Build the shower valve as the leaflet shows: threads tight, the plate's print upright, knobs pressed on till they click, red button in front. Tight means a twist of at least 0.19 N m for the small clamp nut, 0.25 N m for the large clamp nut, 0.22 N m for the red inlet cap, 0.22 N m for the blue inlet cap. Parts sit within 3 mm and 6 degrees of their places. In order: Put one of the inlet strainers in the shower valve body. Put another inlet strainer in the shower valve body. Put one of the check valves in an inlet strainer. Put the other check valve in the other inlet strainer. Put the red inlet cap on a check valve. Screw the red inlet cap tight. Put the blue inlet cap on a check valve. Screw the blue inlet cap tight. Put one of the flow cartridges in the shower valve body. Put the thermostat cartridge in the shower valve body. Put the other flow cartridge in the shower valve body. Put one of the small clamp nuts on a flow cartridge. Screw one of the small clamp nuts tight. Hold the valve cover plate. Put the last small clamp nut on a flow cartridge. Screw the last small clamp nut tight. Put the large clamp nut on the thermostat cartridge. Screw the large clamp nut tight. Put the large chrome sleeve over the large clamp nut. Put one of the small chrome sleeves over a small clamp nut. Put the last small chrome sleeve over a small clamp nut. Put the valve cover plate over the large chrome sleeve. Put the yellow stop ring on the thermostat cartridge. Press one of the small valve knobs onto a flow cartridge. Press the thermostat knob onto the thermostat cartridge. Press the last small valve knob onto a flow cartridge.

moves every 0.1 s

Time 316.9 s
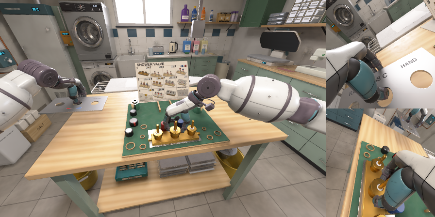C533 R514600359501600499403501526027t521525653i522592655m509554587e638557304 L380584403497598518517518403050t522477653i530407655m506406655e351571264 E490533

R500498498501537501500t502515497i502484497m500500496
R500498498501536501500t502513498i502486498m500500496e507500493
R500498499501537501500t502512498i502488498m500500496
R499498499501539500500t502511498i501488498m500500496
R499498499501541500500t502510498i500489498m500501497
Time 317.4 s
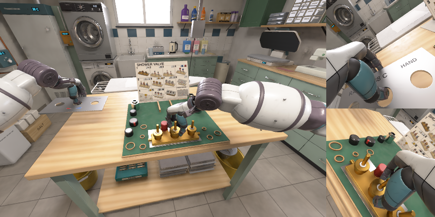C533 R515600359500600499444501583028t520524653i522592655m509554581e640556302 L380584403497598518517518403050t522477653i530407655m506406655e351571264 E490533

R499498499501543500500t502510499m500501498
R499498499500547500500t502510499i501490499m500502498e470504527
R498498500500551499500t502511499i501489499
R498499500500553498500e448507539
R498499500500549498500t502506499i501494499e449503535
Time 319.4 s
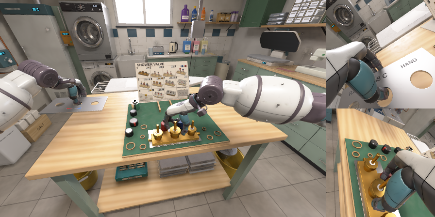C533 R515600359501600501409501542038t521518653i522598655m509556598e641549301 L380585403497598518517518403050t521477653i530407655m506406655e351571264 E490533

R500500501499465501500m500500498
R500500500499464500500e487518512
R500500500499460500500m500499497e477534518
R500501500499457500500t500501500i500499500m500498496e470535522
R500502500499459500500t500505500i500495500m500499497
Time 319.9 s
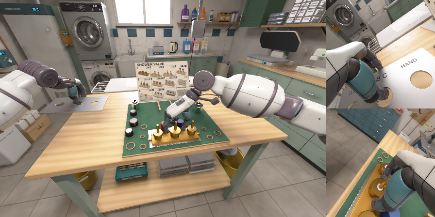C533 R514600359499600501405500470037t521518653i522598655m509555594e633560308 L380585403497598518517518403050t521477653i530407655m506406655e351571264 E490533

R499501500499465499500
R499500499499478499500t500505500i500495500
R500499499499491499500t500504500i500501500
Ri500496499m500500499
Rt501512498i502487498m500500496
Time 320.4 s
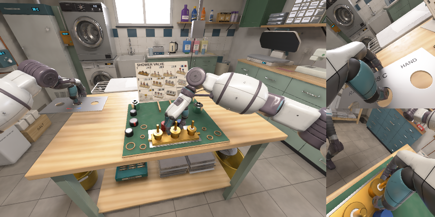C533 R514600359499600500416500445030t521524654i521594654m509555593e624563315 L380585403497598518517518403050t521477653i530407655m506406655e351571264 E490533

Rt502520496i503478496
R500500500500502499500t502521495i503478496m500500496
R501500500500517499500t502520496m500500496
R501499499500536500500t501517497i502482497m500500496e528493479
R501499499500544501500t501516497i502484497m500500496
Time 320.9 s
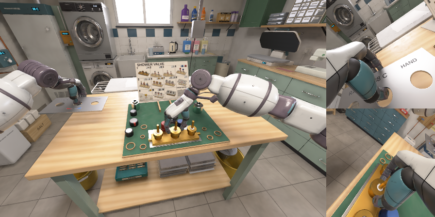C533 R514600359501600499402501478028t521525653i522592654m509555586e630561311 L380585403497598518517518403050t521477653i530407655m506406655e352571264 E490533

R501499499501544501500t501514498i502486498m500500496
R501499500501542501500t502512498i502487498m500500496
R500499499501539501500t501511498i501488498m500500496e518490484
R500499499501538501500t501509499i501490499m500500496
R500498499501538501500m500501497e505502494
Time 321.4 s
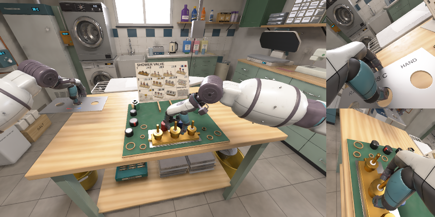C533 R515600359501600499414501551029t521524653i522592655m509555580e641557301 L380585403497598518517518403050t521477653i530407655m506406655e352571264 E490533

R500498499501539501500i501491499
R500499499501540500500t501509499
R499499499501541500500t502508499i501492499e485502514 Lt502487498
R499499500500543500500t501507499
R499499500500545499500t501507499i500493499
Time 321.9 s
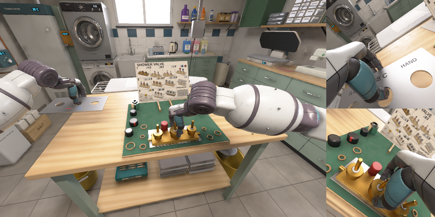C533 R515600359499600499475501597029t521524654i522592655m509556579e636560305 L380585403497598518517518403050t522477653i530407655m506407655e351571264 E490533

R499499500500548499500e459506533
R499499500500549498500t501507499
R498499500500547498500t501505499i501496499e452500534
R498499500500538498500t500502500i500499500e459483529
R498499500500528498500t501500500i500501500e472466522
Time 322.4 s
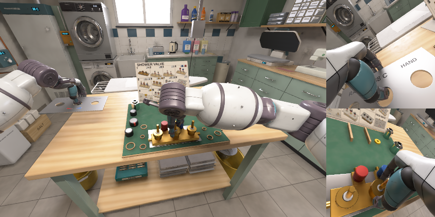C533 R514600359498600500552501585031t520523653i522593655m509556579e616560321 L380585403497598518517518403050t522477653i530407655m506407655e352571264 E490533

Rt501500500e487467512
R500499500500497498500t501499500i500501500e501476502
R501500499500475498500i500501500e523486488
R501499499500456499500t501497500i500504500
R501499499500450500500t500495500i499506500m500500503
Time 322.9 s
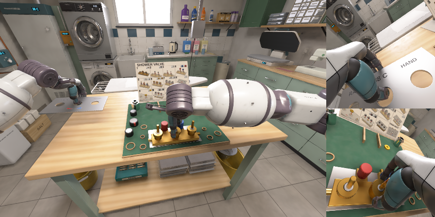C533 R514600359501600500517500598035t521521653i522596655m509556579e621549318 L380585403497598518517518403050t522477653i530407655m506407655e352571264 E490533

R501499500500451501500t500496500i500504500m500498509
R500499500500453501500i500501500m500499508
R501499500500456501500m500499512
R501500500500458502500m500502510
R500500500500461502500m500501509e517498483
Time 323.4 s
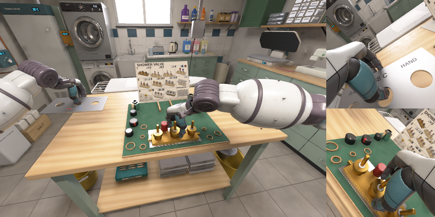C533 R515600359502600500438501579039t521517653i521598655m509555594e639549304 L380585403497598518517518403050t522477653i530407655m506407655e351571264 E490533

R500499501500463502500m500501508 Lt500487498
R500499501499465501500m500500503
R501500501499465501500
R501500501499465501500m500500496
R500500501499465501500m500500496
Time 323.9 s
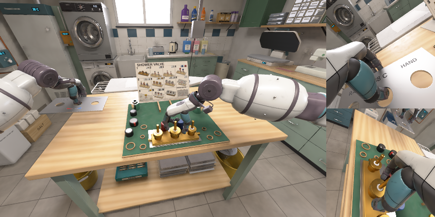C533 R515600359501600501403501523039t521517653i521598655m509555596e640550302 L380585403497598518517518403050t522477653i530407655m506407655e351571264 E490533

R500501500499462500500m500499497e481525516
R500500500499457500500m500499497e472537521
R500501500499457500500t500503500i500497500
R499501500499462500500t500505500i500495500m500500499
R499500499499473499500i500495500
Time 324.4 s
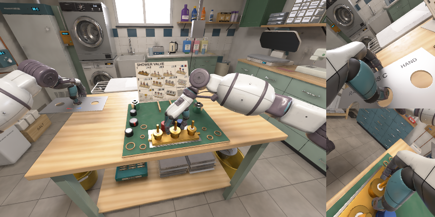C533 R514600359499600501412499452034t521520654i521595655m509554593e628561312 L380585403497598518517518403050t522477653i530407655m506407655e352571264 E490533

Rt500505500i500495500
R501499500499499499500t500504500i500499500
R501500500500505499500t500502499i500496499
R501500500500516500500t501510498i501487498m500500497
R500499499500532500500t502518496i503479496m500499496
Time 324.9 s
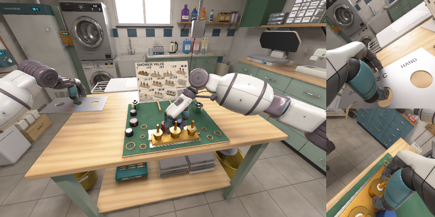C533 R514600359500600500407500463029t521524653i522592654m509554592e627562312 L380585403497598518517518403050t522477653i530407655m506407655e352571264 E490533

R501499499500543500500t502521496i503478496e532490475
R501499499500543501500t502521496i503478496m500500496
R501498499501541501500t502519496i503480496m500500496
R501498499501539501500t502516497i502482497m500500496
R500498499501538501500t502514498i502484498m500500496
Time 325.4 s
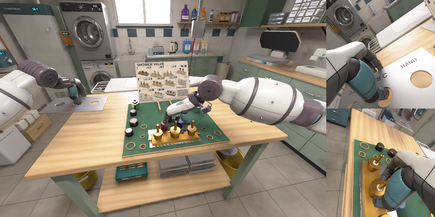C533 R515600359501600499408501539027t521525653i522592655m509554586e640557302 L380585403497598518517518403050t522477653i530407655m506407655e352571264 E490533

R500498499501538501500t503513498i502486498m500500496
R500498498501539501500t502512498i502487498m500500496
R500499498501540500500t502510499i501490498m500500496
R499499499501541500500t502507499i501492499m500501497
R499498499500544500500t502506499i501493499
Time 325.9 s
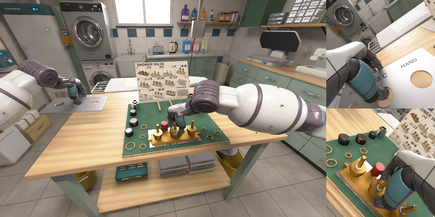C533 R515600359499600499460501592029t521524653i522592655m509555580e638559303 L380585403497598518517518403050t522477653i530407655m506407655e351571264 E490533

R499499499500547500500i501493499m500502499e467506528
R498499500500550499500m500501499
R498499500500553498500t502508499i501491499e448509538
R498499500500549498500t501505500i500496500e449501535
R497499499500537498500t500501500i500501500m500499500e462479528
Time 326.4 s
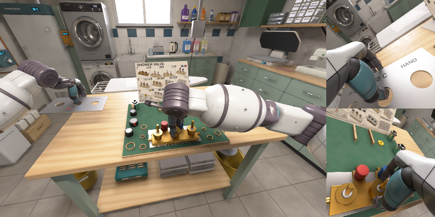C533 R515600359498600500547501588030t520523653i522592655m509556579e618562319 L380585403497598518517518403050t522477653i530407655m506407655e352571264 E490533

R498499499500523497500t501500500e476462520
R500499500500507497500t501499500i500501500e492467509
R500499500500489499500t501499500e510479496
R501500499500467500500t501499500i500501500
R501500499500452500500t500495500i500505500m500500501
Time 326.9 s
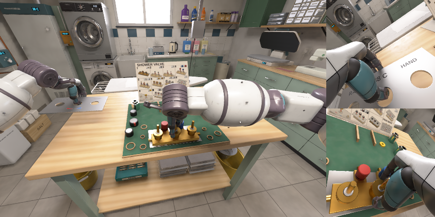C533 R514600359500600500529500596033t521521653i522594655m509555579e619549320 L380585403497598518517518403050t522477653i530407655m506407655e352571264 E490533

R501499499500449500500t500496500m500499507
R501498500500452500500
R501499500500455501500m500500513
R500500500500457502500t501500500m500501511
R500500500500459502500i500499500m500502512e522497479
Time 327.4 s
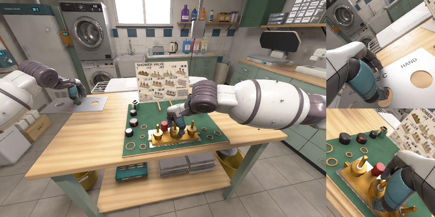C533 R514600359502600500445501584038t521518653i522599655m509554593e638549305 L380585403497598518517518403050t522477653i530407655m506407655e351571264 E490533

R501499500500462502500m500502508
R500499500500464502500m500501504
R501500501499465501500m499500500
R501501501499465501500m500500497
R500501501499465501500m500500496
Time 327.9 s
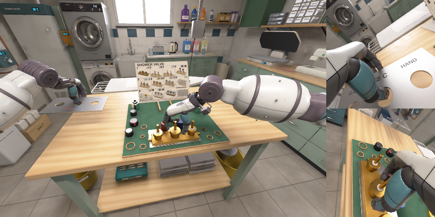C533 R514600359500600501405500530038t522518653i522598655m508555597e641549302 L380585403497598518517518403050t522477653i530407655m506407655e351571264 E490533

R500500500499464500500m500499497e487515512
R500500500499460499500m500499497e477532518
R500501500499457499500t500501500i500498500e469535523
R500502500498459500500t500504500i500495500
R500501500499465499500t500505500i500495500
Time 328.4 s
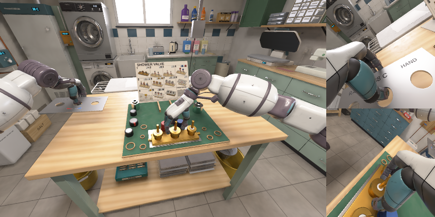C533 R514600359499600501409499458035t522520653i522596655m508554593e629561311 L380585403497598518517518403050t522477653i530407655m506407655e352571264 E490533

R500500499499478499500i500494500
R500499498499491499500t500504500i500499499
Rt500504500
Rt500503500i501494499
Rt501510498i502485498m500500497
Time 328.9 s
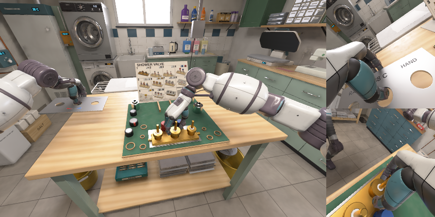C533 R514600359500600500416500446030t521524653i522593654m508554593e624563315 L380585403497598518517518403050t522477653i530407655m506407655e351571264 E490533

R500500500500502499500t502518496i503477496m500499496
R501500500500517499500t502521495i503476495
R501500500500536500500t502520496i503478496m500500496e528494479
R502499500500544501500t501518497i503481497m500500496
R502499499501544501500t500516497i502482497m500500496e530489475
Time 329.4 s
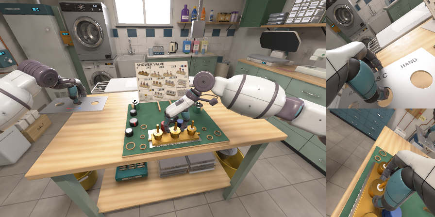C533 R514600359501600499400501494027t521525653i522592655m508554586e633561308 L380585403497598518517518403050t522477653i530407655m506407655e351571264 E490533

R501499499501542501500t501514498i502483497m500500496
R500499499501539501500t501511498i501485497m500500496
R500499499501538501500t501509499i501488498m500500496
R500499499501538501500t501508499i501489499m500500496
R500498499501539501500i501490499m500501497
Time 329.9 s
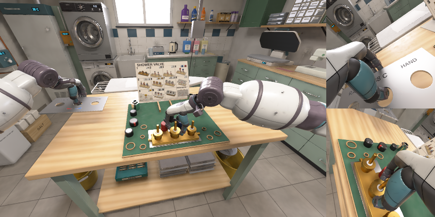C533 R514600359500600499423501563028t521524653i522592655m508554580e641557301 L380585403497598518517518403050t522477653i530407655m506407655e351571264 E490533

R500499499501540500500
R500499500500541500500t501507499i501491498m500502499
R500499500500543500500t501506499i501492499
R499499500501546499500t502505499i501493499e469506528
R499499499500548499500t501507499i501492499
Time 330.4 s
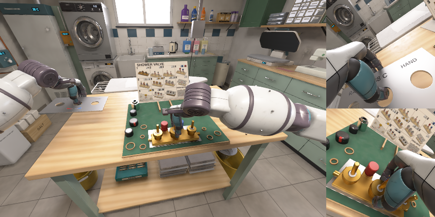C533 R515600359499600499493500600030t521523653i522591655m508556579e632561308 L380585403497598518517518403050t522477653i530407655m506407655e351571264 E490533

R499499499500549499500t501509499i501491499e453507535
R499499500500547498500t501507499i501493499e452498534
R498499500500538497500t500502500i500498500e460485529
R498500499500528498500t501500500i500501500e471469522
R499500499500513498500t501499500i500501500e487468512
